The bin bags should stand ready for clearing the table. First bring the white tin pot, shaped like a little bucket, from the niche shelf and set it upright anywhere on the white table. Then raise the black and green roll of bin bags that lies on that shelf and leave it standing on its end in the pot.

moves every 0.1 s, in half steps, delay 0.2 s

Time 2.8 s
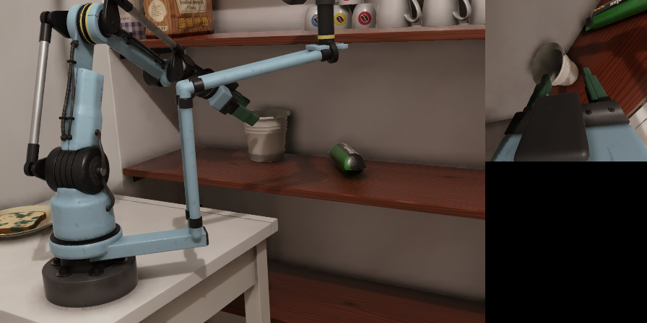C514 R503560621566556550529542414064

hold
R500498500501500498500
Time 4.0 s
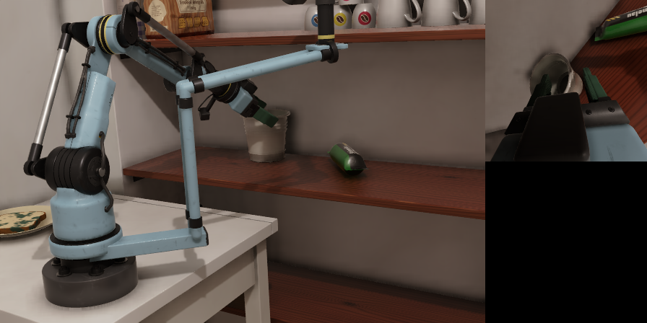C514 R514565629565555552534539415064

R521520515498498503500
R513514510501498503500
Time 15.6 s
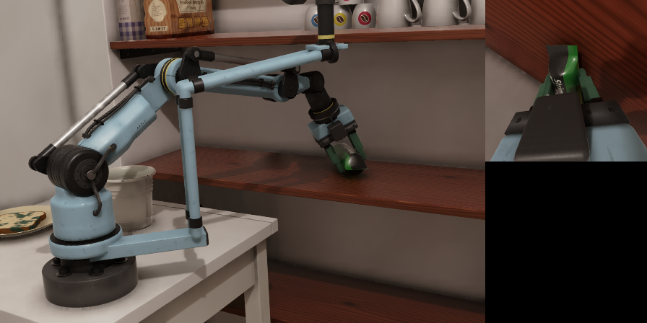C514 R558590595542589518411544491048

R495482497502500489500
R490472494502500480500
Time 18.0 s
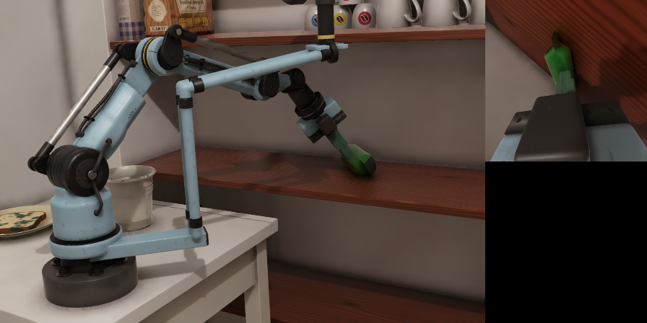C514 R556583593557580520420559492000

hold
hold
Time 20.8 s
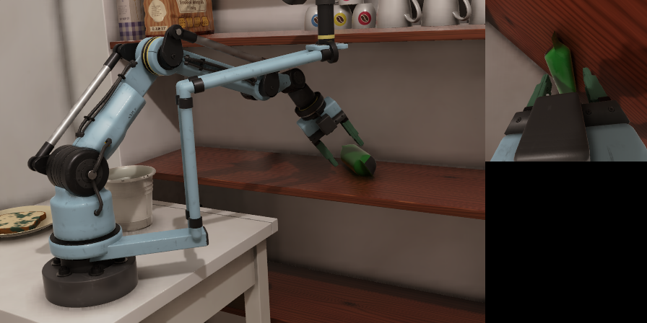C514 R556583593557580520420559492064

R508502495496502502500
R514502492492504505500
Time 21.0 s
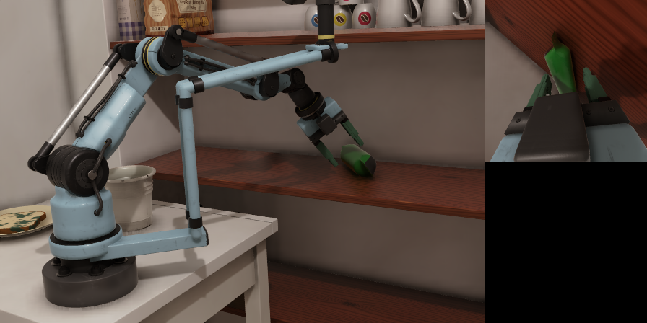C514 R556583593557580520420559492064

R523506488489508510500
R528512489487508513500
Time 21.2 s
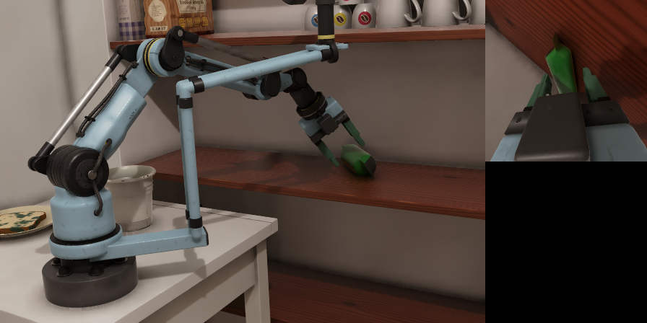C514 R557583592556581518419558492064

R526518495491506515500
R520522502494502515500
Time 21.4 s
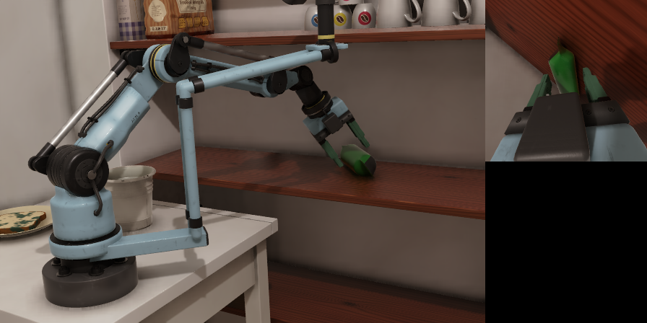C514 R559584592554583514417555492064

R516524505497500512500
R511522504498500511500
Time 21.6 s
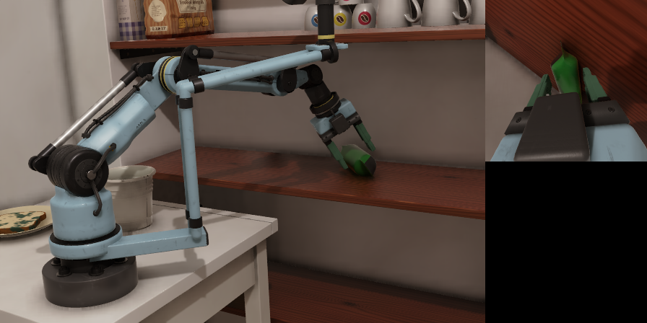C514 R562586591548587509413549492064

R507516504
R505510503501500503500
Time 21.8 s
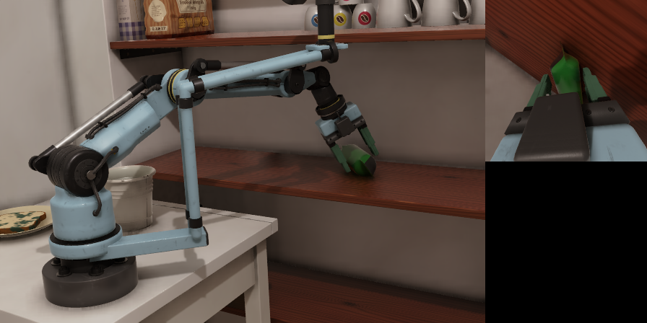C514 R564589591544589508411545491064

hold
hold
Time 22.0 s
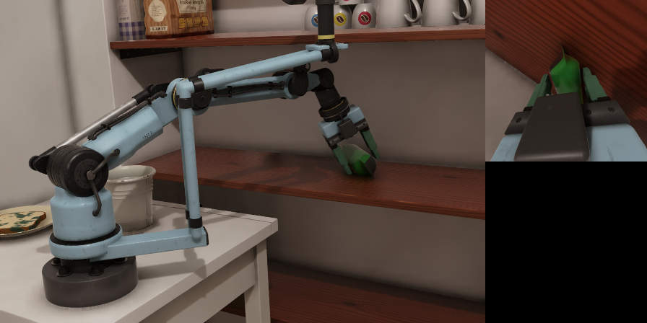C514 R564590592542590508410543491064

R499500502500500500460
R499500502500500500460
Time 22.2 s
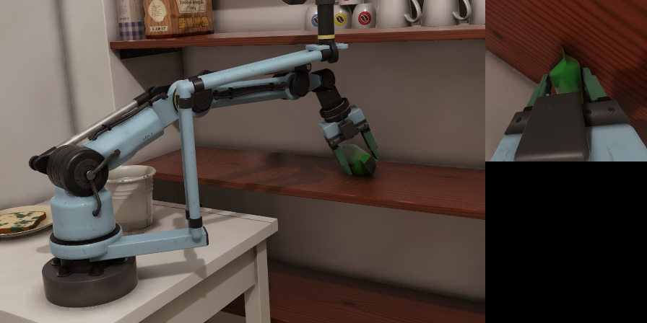C514 R565590592542590508410542491064

R500500500500500500460
R500500500
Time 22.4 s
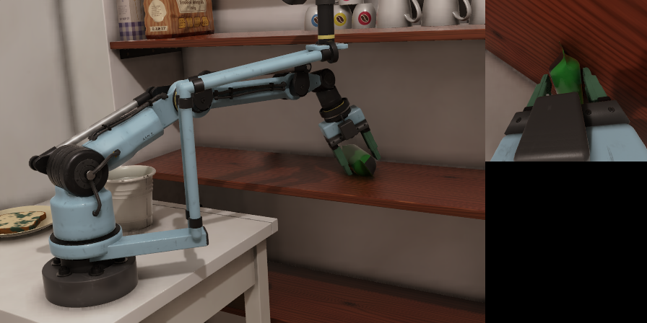C514 R564590592542591508410542491064

hold
R500500500500500500460
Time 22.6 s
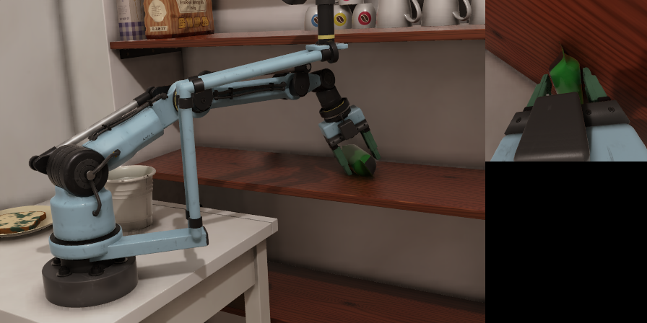C514 R564590592542591508410542491061

R500500500500500500490
R498498499500500500490
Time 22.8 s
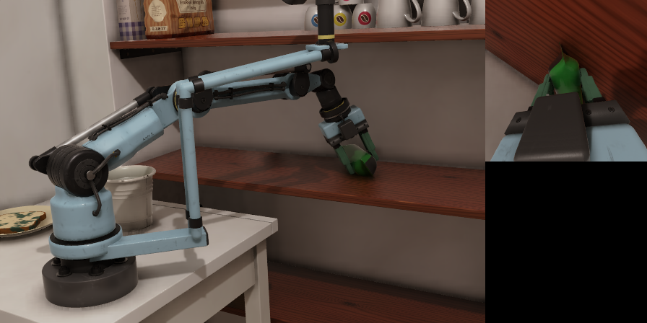C514 R564590592542591508410542491053

R495494497499500497490
R488488493501500494500
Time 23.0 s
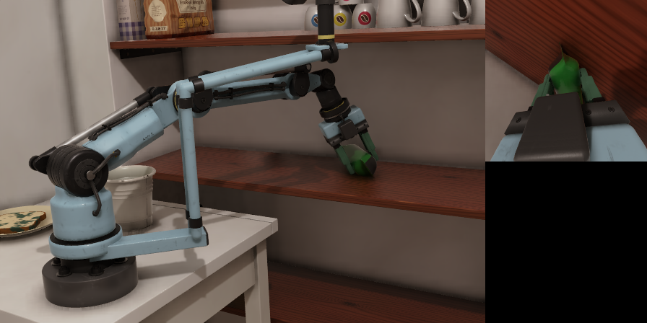C514 R564590592542591508410542491052

R477482484501500491500
R468478476502500489500
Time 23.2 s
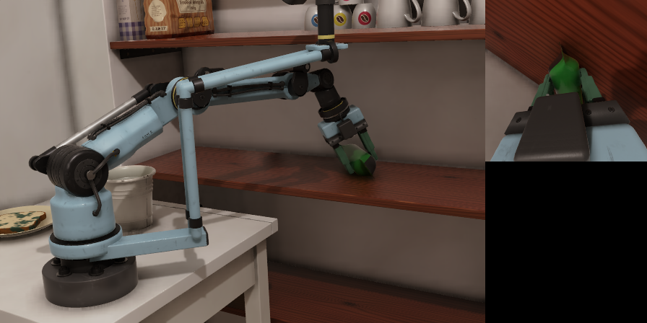C514 R564590591543590508410543491052

R463480473502500489500
R468486476502500489500
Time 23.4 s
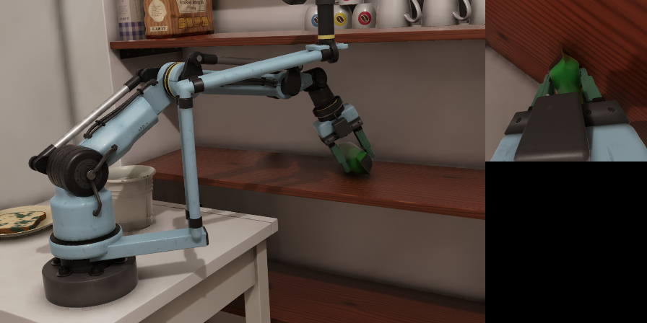C514 R561588589546588508412547491052

R475492483500500493500
R487494490500500496500
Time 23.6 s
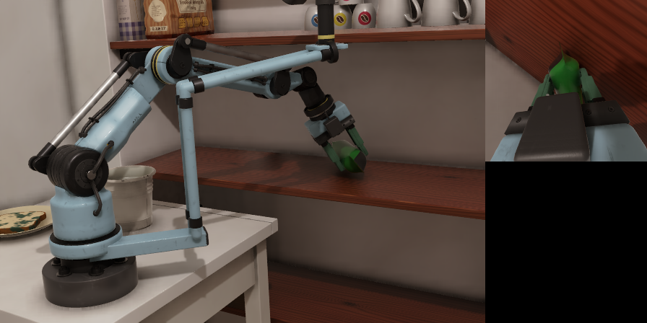C514 R557586586550586509414551491052

hold
hold
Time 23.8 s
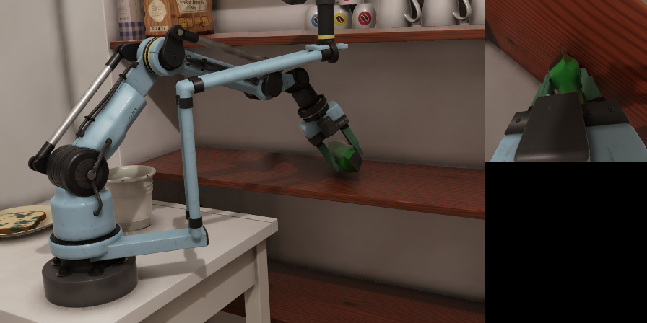C514 R555585585552585508415553491052

R488494500497498498500
R473488498492494493500
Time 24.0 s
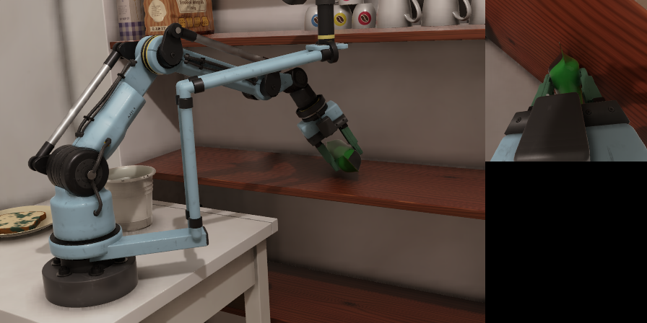C514 R555585585552585509416553491052

R452478495487488487500
R436470494481484484500
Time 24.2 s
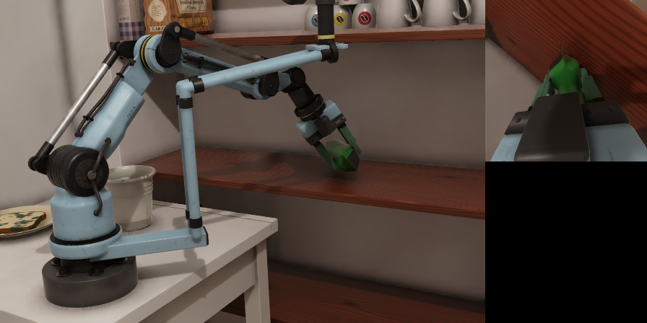C514 R553584585553584508416554489052

R424466494478482482500
R421466492476482481500
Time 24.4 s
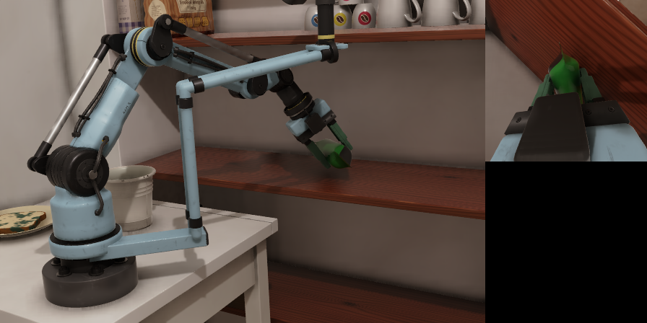C514 R547582584558582506420558482052

R418464493476480478500
R418464493475480480500
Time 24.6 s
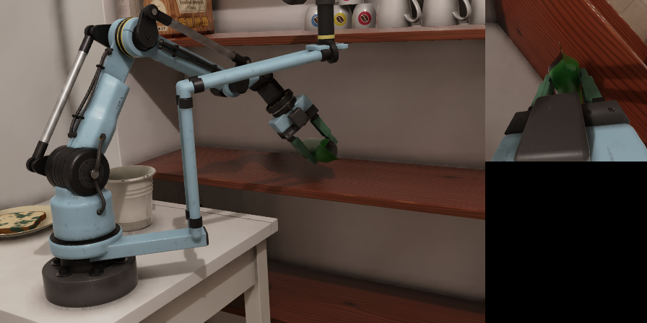C514 R539578583563578503426561472052

R420466494476480481500
R420466494476480481500
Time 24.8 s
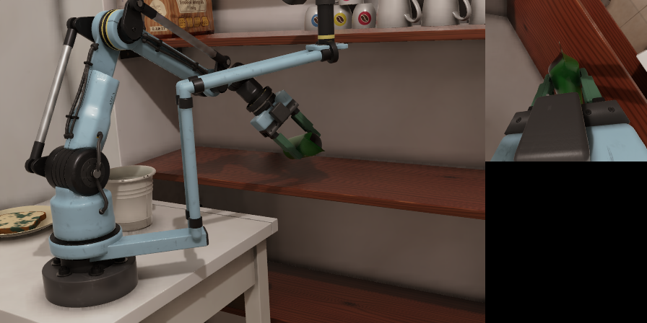C514 R530575582569573501434564461052

R420464494474480482500
R420464494474482482500
